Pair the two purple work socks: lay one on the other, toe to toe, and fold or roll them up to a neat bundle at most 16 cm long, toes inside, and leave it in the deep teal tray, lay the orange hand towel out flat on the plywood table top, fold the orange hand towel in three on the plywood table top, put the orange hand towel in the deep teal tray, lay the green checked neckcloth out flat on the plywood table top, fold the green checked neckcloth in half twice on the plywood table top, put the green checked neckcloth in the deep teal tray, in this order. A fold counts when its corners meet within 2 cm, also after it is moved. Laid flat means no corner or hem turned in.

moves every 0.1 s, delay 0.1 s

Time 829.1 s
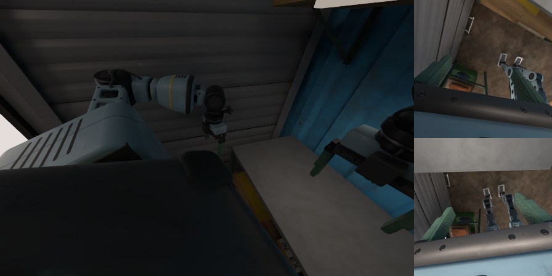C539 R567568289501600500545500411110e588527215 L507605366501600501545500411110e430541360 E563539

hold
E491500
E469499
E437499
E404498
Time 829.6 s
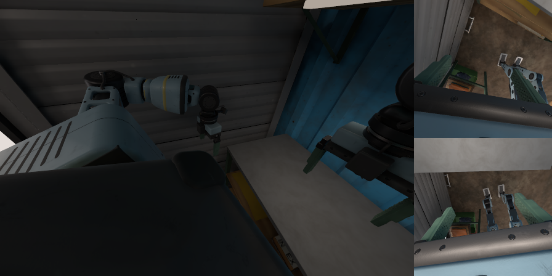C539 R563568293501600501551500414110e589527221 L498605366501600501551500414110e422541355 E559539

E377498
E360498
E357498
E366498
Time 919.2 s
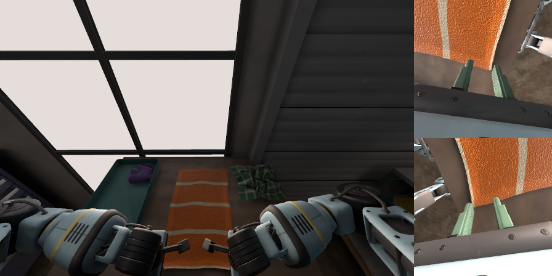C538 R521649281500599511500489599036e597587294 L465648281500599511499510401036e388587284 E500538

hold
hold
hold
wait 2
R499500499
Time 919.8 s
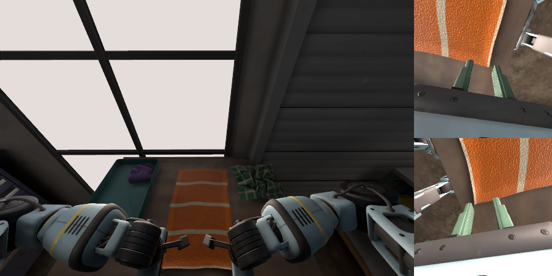C538 R521648281500600507500493600036e597586294 L465647281500600507499507400036e388587284 E500538

hold
hold
hold
R498517499500501500500 L500517500
R495532498 L501532499500501500500
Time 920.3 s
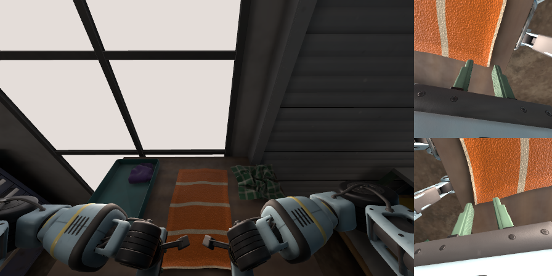C538 R521648280500600507500493600036e597587294 L465647281500600507499507400036e388587284 E500538

R496532498500501500500e495514495 L501532498
R498521500500501501489 L500521500500501500489
R500511502 L500511503
R501505504500500500490 L500504505500500500482
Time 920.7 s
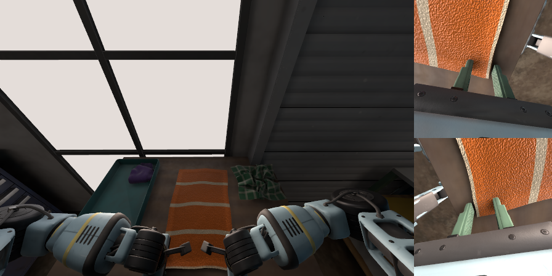C538 R520659280500600507502493600033e595592292 L465659281500600507498507400032e389592281 E500538

R501505506500500499490 L500504506
R501505507499500499490 L499505505499500500492
R501506506499500500492 L499505507
R501506507499500500494 L499506508500500500495e501497503
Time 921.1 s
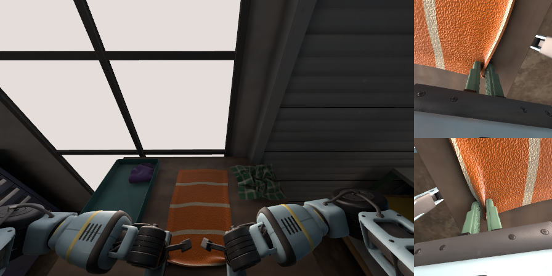C538 R520659282500600508502492600013e595591293 L465659283500600507498507400010e389591282 E500538

L499506507500499500495
R501506504
hold
R501506504500501500500
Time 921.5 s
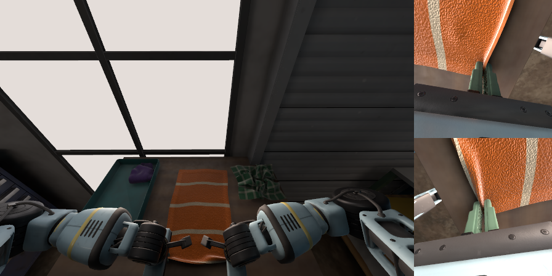C538 R520659284500600507501493600007e595591293 L465659285500600507498507400005e389590283 E500538

L499506503500500500490
hold
hold
hold
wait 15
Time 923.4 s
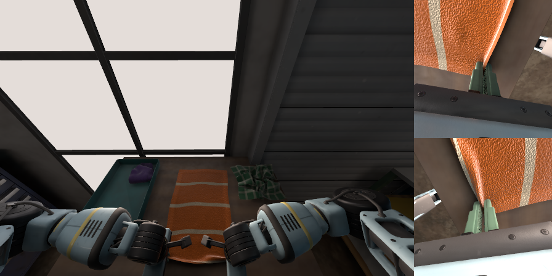C538 R519659284500600507502493600007e595591293 L465659285501600507498507400004e389590283 E500538

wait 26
R502504502 L499503502
R502490502 L499490502
R501476502 L500476501
R500479501 L500479500
R501492499500500500490
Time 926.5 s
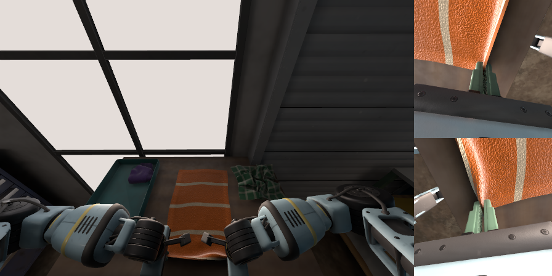C538 R520653284500600507502493600006e596589293 L465652285501600508498508400003e388588283 E500538

hold
R500500500
hold
L500500500
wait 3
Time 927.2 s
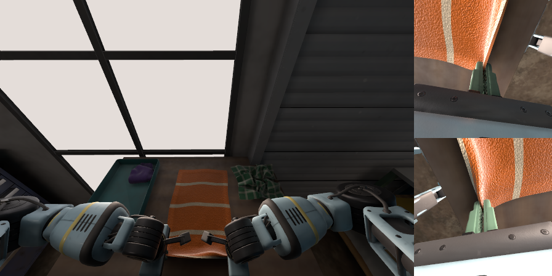C538 R520652284500600507502493600005e596588294 L465651285501600507498507400003e388587284 E500538

R501491512488500500500 L500491512488500501500e502498503
R502480525475500500500 L500481525475500502500e506491510
R501476534468500501500 L500476533468500501500e513485518
R501479535467501501500 L501478535467500501500e521484523
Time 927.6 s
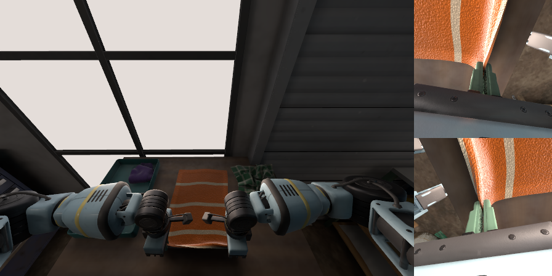C538 R520646291500599484502516599005e598583296 L465646292499599484498484401003e389585286 E500538

R501483532470501501500 L501483533470500501500e527490523
R500486531473500502500 L501486531473500501500
R500492530477500502500 L501492530477500500500
R501498535483501501500 L502498535483500500500
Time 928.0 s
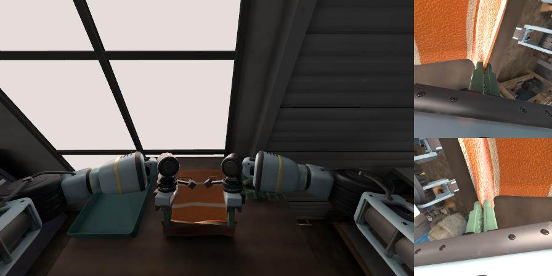C538 R521640305499583444502556583005e591580300 L465639306498583444498444417003e400581295 E500538

R502505539489501500500 L501505539489500501500e539496517
R502512540497501500500 L501512541497500501500e537495514
R502518541504501499500 L500517541504500500500e534498510
R502521536507500499500 L500521536507500500500e530501506
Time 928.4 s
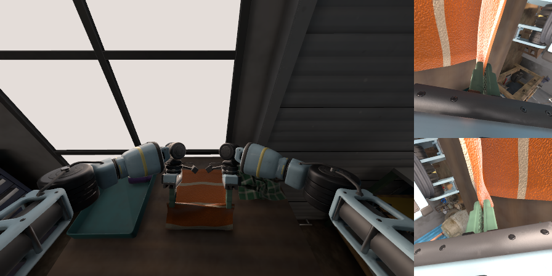C538 R521642321497575434503567575005e577581303 L466641322498575434498434425003e416580302 E500538

R501523529507500499500 L500523529507500501500
R501525522507500499500 L500525522507500501500
R501524516506500499510 L500524517506500500510
R501516509504500499506 L499516509504500500508
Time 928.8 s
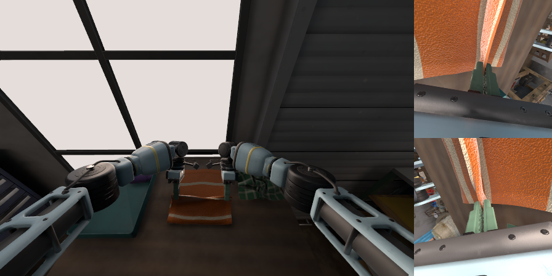C538 R521651332497580440503560580005e565582304 L466650334498580441498441420003e429581304 E500538

hold
hold
R500501500 L500501500
hold
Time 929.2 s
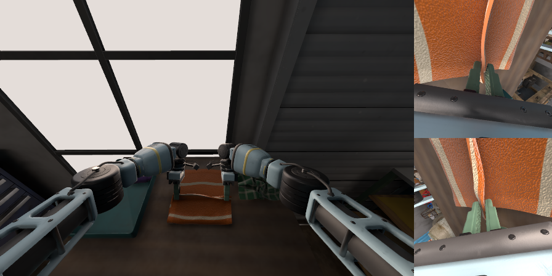C538 R521654334498582442503558582011e561583304 L466653335498582443497443418011e432582304 E500538

hold
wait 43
R500499501501500500509 L500499500500500500508
R500494506503500500500 L501494505502500500500
R501488512506501500508 L501488512506500500512
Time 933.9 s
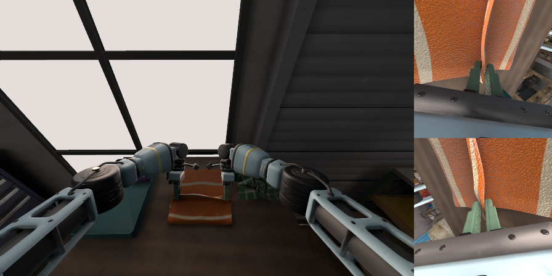C538 R521654334498582443503557582016e562583304 L466653335498582443498443418012e432582304 E500538

R501482517511501499500 L501483517511500500500
R501480520515500499504 L500480521515500499504
R501478529516499499500e514478506 L500478529517500499500
R501478537516499500504e501478506 L501479537516500499504e498480506
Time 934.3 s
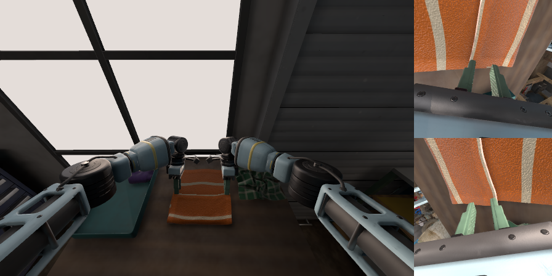C538 R522647341498590456504544590028e568578305 L467646342498590456497456410028e426577305 E500538

R501478545516499500500e490480506 L502479546516500500500e512479507
R502478551516499499504e481481505 L502477552516500500504
R502478553516500499500e473483504 L502477553516500499500
R501479551515500500500e468485502 L501478550515500499500
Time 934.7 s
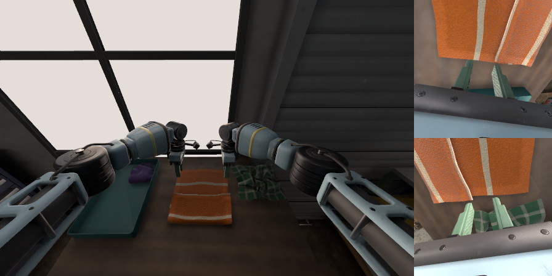C538 R522638360500598478503522598036e565569308 L467637361499598478497478402036e429569308 E500538

R501485533510499500500 L500485533510500500500
R501496511 L501496511
hold
L500499501
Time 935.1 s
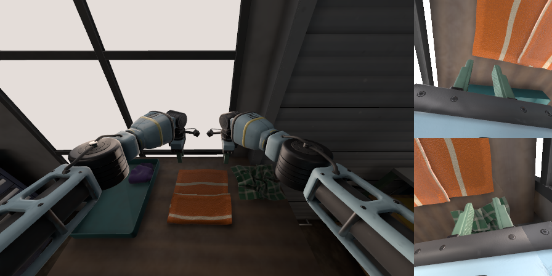C538 R523631373500600492502508600036e555565308 L468631375500600492497492400036e438565309 E500538

hold
hold
R500502500 L500502499
R500510499499500500500e503514502 L500510498499500500500e495515501
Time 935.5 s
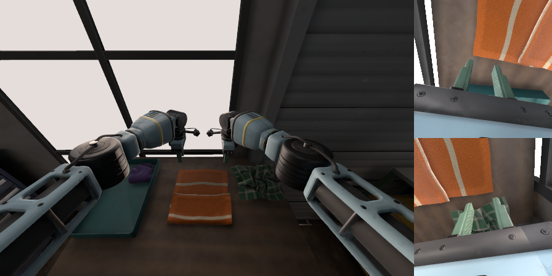C538 R523631374500600493502507600036e556564308 L468630375500600493497493400036e439565309 E500538

R499521498498500500500e512533505 L500522498e489534504
R500530498e518547508 L501531498498500500500e485548506
R501525502e518547507 L500526501e486548506
R501519502e514544505 L500520502501500500500e489543504
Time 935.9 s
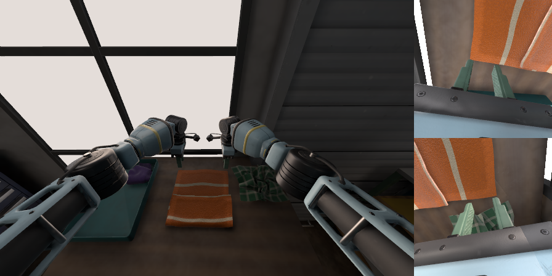C538 R522635367500599490502510599036e559572305 L468634369500600490497490401036e435572305 E500538

R501515501502500499500e510541504 L500515501e491541503
R500507502e508536504 L500507502502500500500e493536503
R500499503502500500500e503524502 L500499503e496523502
R500497502e500510500 L500497501e500509501
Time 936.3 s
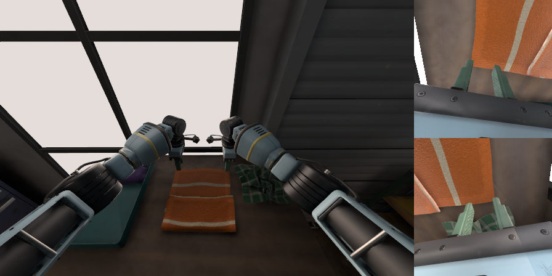C538 R523630361500600492502508600036e564578300 L468630363500600492497492400036e431578299 E500538

R500497501
hold
hold
R499515501 L499515502500500500500
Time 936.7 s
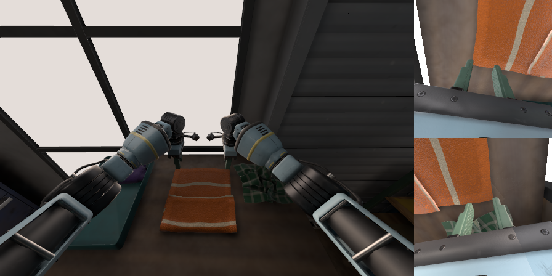C538 R523627361500600493502507600036e564579299 L467627362500600493497493400036e431579299 E500538

R498527502 L498526503
R498530502 L498529503
R498524503 L498524503
R499519502 L499519501
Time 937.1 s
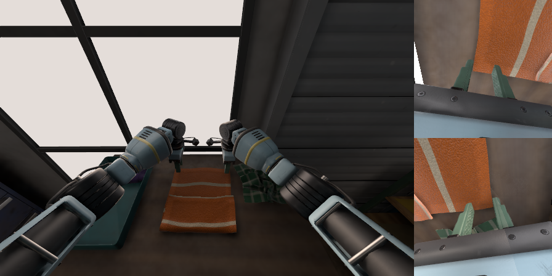C538 R522636361500600493502507600036e561581298 L467635363500600493497493400036e433581298 E500538

R500515500500500500489 L500515500500499500489
R500508497 L500509498
R500508494500500500478 L500506494500500500483
R500508494 L500507494
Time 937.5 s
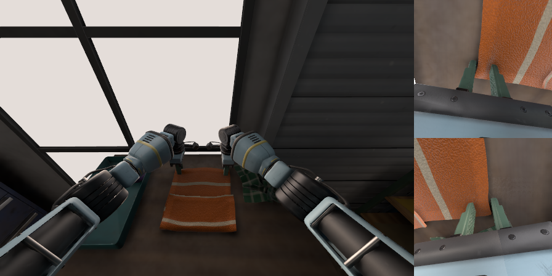C538 R522641362500600493502507600025e559582298 L467641364500600493498493400025e434583298 E500538

R500508495500500500493 L499507495500500500493
R500508493499500500500 L499507493
R501509493 L499508493
hold
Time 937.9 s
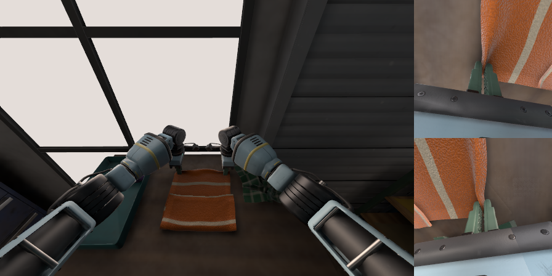C538 R521641360500600493502507600006e562584297 L467640361500600494497494400006e431585297 E500538

L499508496499500500495
hold
hold
hold
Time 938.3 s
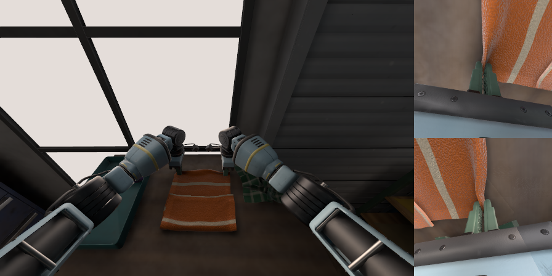C538 R521641359500600494502506600006e563585297 L467640360500600494498494400005e430586296 E500538

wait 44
R501506497 L499505498
R501492497 L499491498
R501478498 L499477499
R500478500 L500478500
L500491499
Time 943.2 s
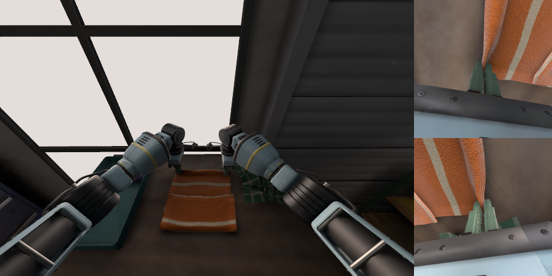C538 R522636357500600493502507600007e565584297 L467635359500600493498493400004e429585296 E500538

hold
hold
hold
hold
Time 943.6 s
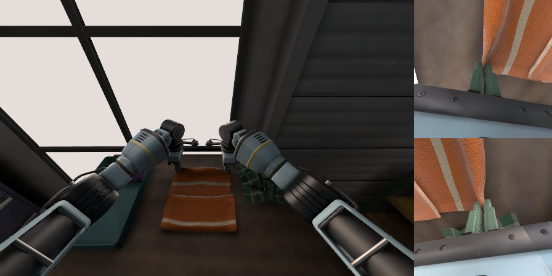C538 R522634358500600493502507600007e565583297 L467633359500600493498493400004e428584296 E500538

L500502500
hold
hold
L500501499
hold
